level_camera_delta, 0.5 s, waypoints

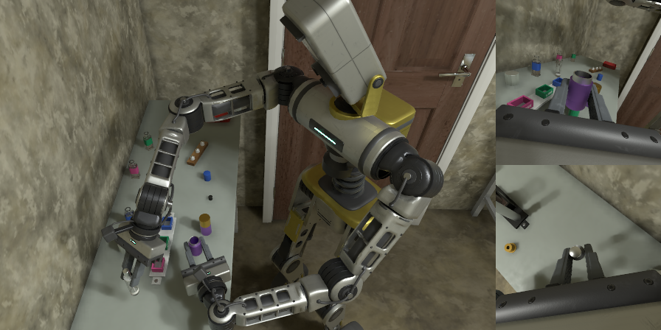R -279 833 466, -33 84 -43, -79 0 61, 21. L -143 870 580, -38 0 92, 92 -1 38, 30. Base. Camera 969, 0 71 71, 100 1 0

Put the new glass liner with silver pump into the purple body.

R637427610500483500497 L500500500500500500470 B500500500
